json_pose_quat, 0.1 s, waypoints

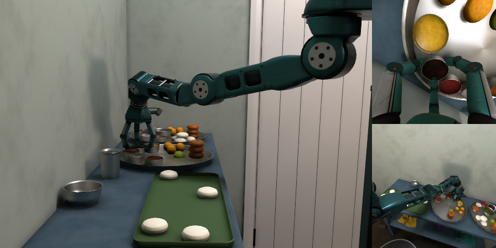R 617 -380 33, 3 -3 -100, -28 96 -3, 49, tips 0 -30 153, 29 17 152, -30 17 152. Base. Camera 343 953 323, 8 -99 -15, -100 -8 1
{"arm": {"position": [0.617, -0.380, 0.033], "rotation": [0.014, -0.140, 0.990, -0.015], "gripper": 0.049, "thumb": [0.000, -0.030, 0.153], "index": [0.029, 0.017, 0.152], "middle": [-0.030, 0.017, 0.152]}, "base": [0.000, 0.000, 0.000]}

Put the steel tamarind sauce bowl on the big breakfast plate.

{"arm": {"position": [0.618, -0.380, 0.036], "gripper": 0.055, "thumb": [0.000, -0.033, 0.153], "index": [0.032, 0.019, 0.152], "middle": [-0.033, 0.019, 0.153]}, "base": [0.001, 0.000, 0.000]}
